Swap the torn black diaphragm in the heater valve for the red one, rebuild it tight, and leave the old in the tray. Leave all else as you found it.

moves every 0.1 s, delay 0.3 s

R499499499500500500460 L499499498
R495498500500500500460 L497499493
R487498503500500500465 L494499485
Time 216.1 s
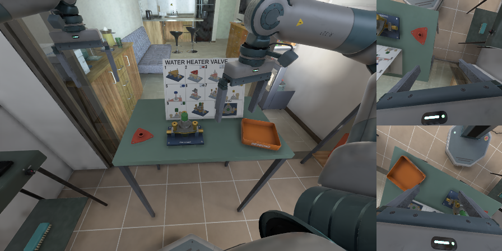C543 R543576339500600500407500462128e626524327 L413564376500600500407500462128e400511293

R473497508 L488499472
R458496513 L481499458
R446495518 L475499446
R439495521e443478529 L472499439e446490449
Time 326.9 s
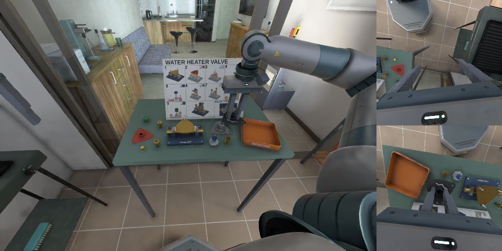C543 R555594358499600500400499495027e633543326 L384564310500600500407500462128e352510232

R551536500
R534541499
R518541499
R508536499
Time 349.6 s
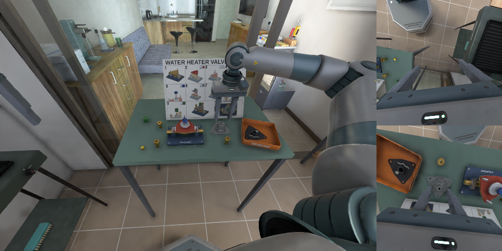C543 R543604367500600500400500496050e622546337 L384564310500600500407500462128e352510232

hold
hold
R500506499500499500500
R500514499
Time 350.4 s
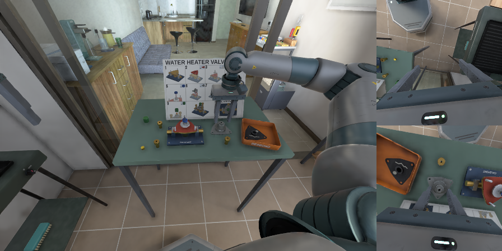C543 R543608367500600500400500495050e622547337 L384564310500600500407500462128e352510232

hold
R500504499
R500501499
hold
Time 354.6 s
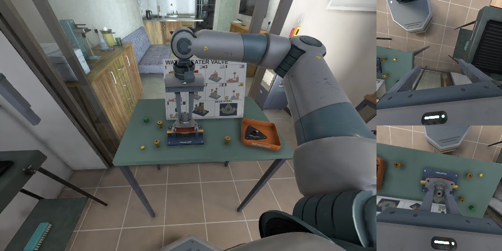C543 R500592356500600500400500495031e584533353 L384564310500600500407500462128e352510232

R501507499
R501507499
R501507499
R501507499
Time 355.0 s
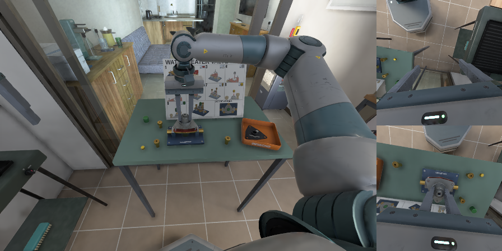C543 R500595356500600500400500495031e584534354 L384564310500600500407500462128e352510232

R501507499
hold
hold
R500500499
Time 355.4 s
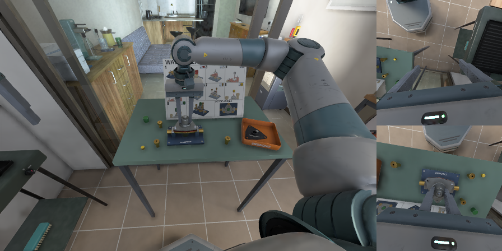C543 R500597356500600500400500495031e584536354 L384564310500600500407500462128e352510232

hold
hold
R500500499500500500514
hold
hold
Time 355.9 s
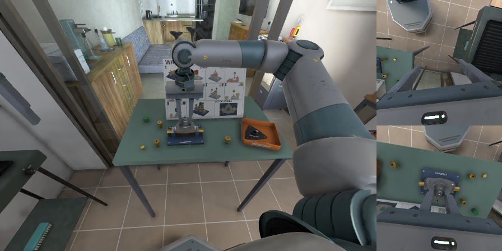C543 R500598356500600500400500495031e584536354 L384564310500600500407500462128e352510232

hold
R501495499
R501487500
R501477500
R500469500
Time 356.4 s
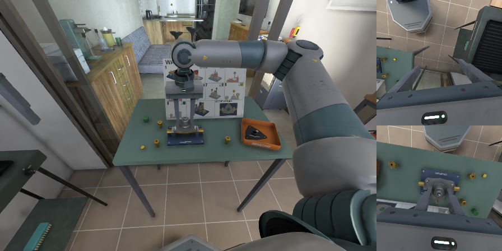C543 R499598356500600500400500495045e584536354 L384564310500600500407500462128e352510232

R495469502500500500492
R485477506
R471489512
R456501518e455496508
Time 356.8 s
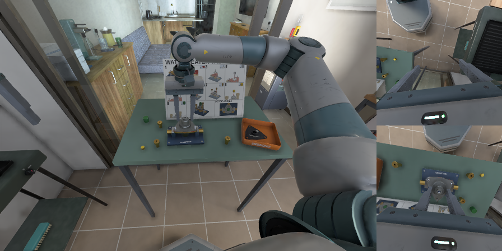C543 R499592356500600500400500495043e584532353 L384564310500600500407500462128e352510232

R446511523e446501509
R442519525e441507509
R444526524
R451533521
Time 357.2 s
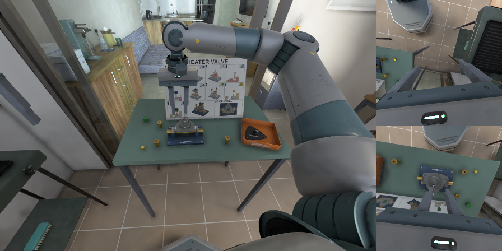C543 R490588360500600499400500495037e572531355 L384564310500600500407500462128e352510232

R462535516
R475534511
R487528506
R494520503
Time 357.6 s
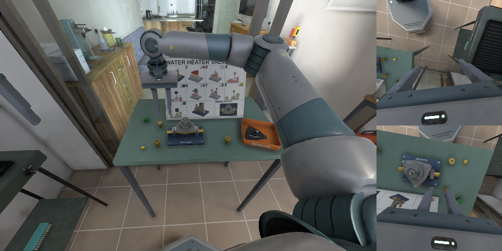C543 R473597368501600499400501495037e556536358 L384564310500600500407500462128e353510232

R499513501
R500508500
R501505499
hold
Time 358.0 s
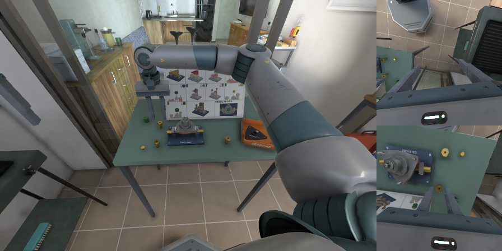C543 R468606370500600499400500495037e552540358 L384564309500600500407500462128e352510232

hold
hold
hold
hold
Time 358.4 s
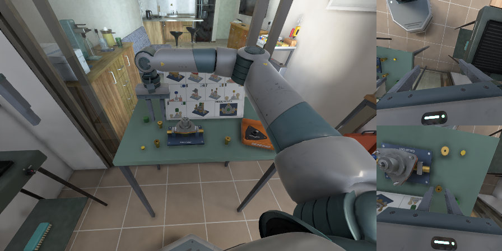C543 R468607370500600500400500495037e553541358 L384564309500600500407500462128e352510232

hold
hold
R502499499
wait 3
R502505500
R503511500
R503515500
R502515500
hold
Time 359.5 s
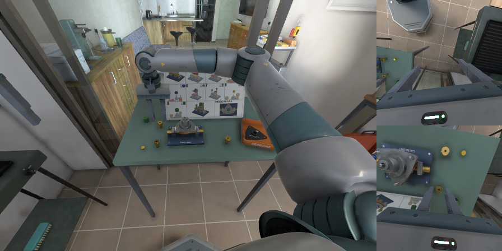C543 R468608370500600500400500495037e553542359 L384564310500600500407500462128e352510232

R501505499
hold
hold
hold
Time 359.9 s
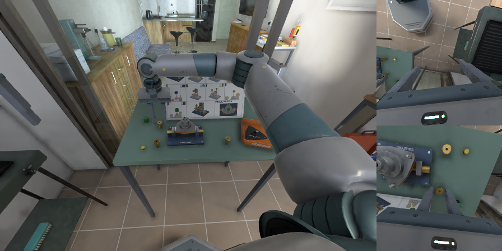C543 R469613370500600500400500495037e553544359 L384564310500600500407500462128e352510232

R501500500501500500463
hold
hold
hold
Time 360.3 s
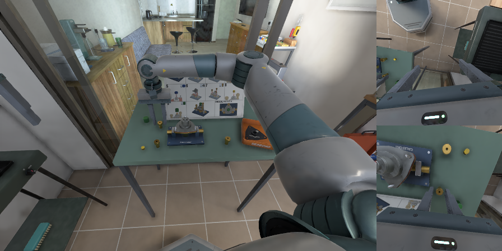C543 R469613370500600500400500495025e553544359 L384564310500600500407500462128e352510232

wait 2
R502490499500493501500
R505480499500485501500
R517466498500475501500
R530458497500467500500
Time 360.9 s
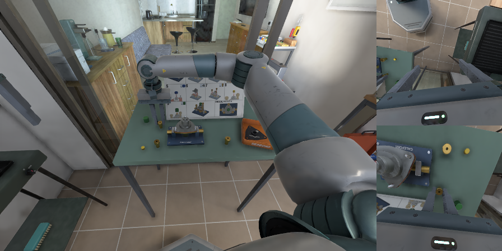C543 R469613370500600500400500494022e553544359 L384564310500600500407500462128e352510232

R544454496500461500500
R554455496500459499500
R558460496500458499500e551484492
R558466496500458499500
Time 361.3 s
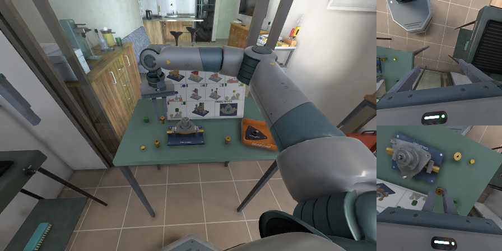C543 R476602370499600501407500464022e561539358 L384564309500600500407500462128e353510232

R550475496500458499500
R540484497499459499500
R526494498499464499500
R514502499500471499500
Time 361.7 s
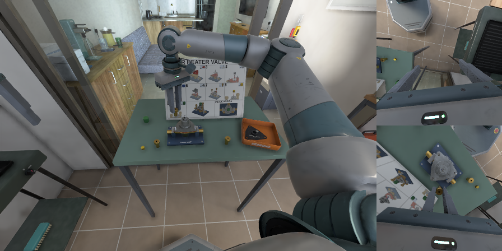C543 R493590369499600501432500426022e577535356 L384564310500600500407500462128e352510232

R506505499500481500500
R502505499
R501503498500496500500
hold
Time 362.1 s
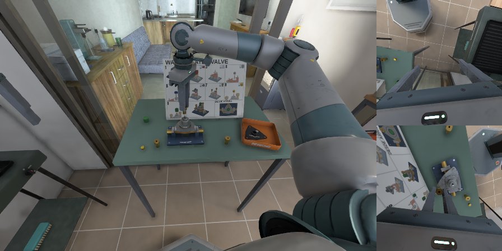C543 R499590368500600500461500408022e582537355 L384564310500600500407500462128e352510232

R501500499
hold
hold
hold
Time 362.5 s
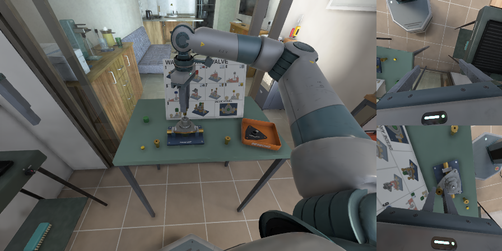C543 R499591368500600500464500407022e582537355 L384564310500600500407500462128e352510232

R500500499
R500502499
R500504499
R500506499
R501506499
R501507499
R501507499
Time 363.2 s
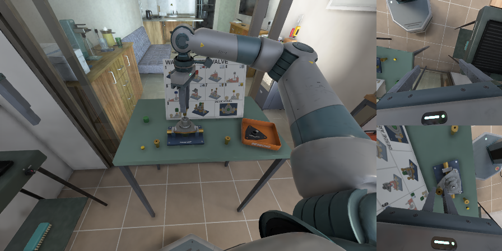C543 R499592368500600500464500407022e582538355 L384564310500600500407500462128e352510232

R500507499
R500506499
hold
hold
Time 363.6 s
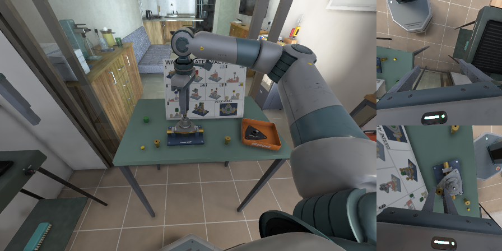C543 R499594368500600500464500407022e582539355 L384564310500600500407500462128e352510232

hold
hold
R501500499500524500500e501495499
R501500499500548500500
R501500499500569500500
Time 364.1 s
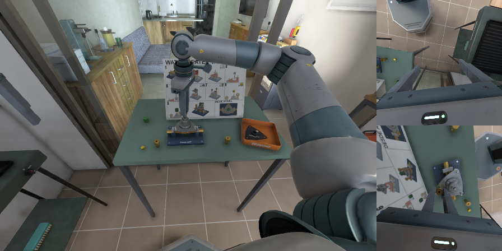C543 R499595368500600500464500407022e582540355 L384564310500600500407500462128e352510232

R501500500500577500500
R501500500500580500500e499493499
R501500499500580501500
R501500499500581501500
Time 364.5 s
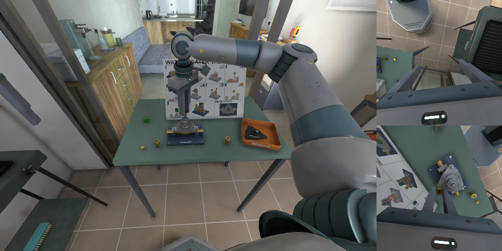C543 R499596368500600500425500434022e582538355 L384564310500600500407500462128e352510232

R501500499500581500500e500490498
R501500499500581500500
R501500499500581500500
R501500499500581501500e499491498
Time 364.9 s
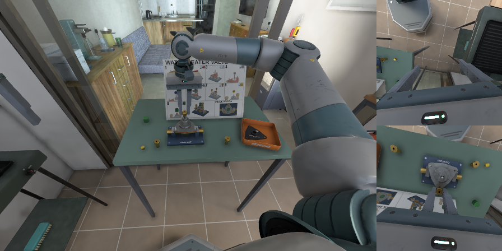C543 R499596368500600500401500513022e583535354 L384564310500600500407500462128e352510232

R501500499500581501500
R501500499500581501500
R501500499500581500500e499489497
R501500499500581500500
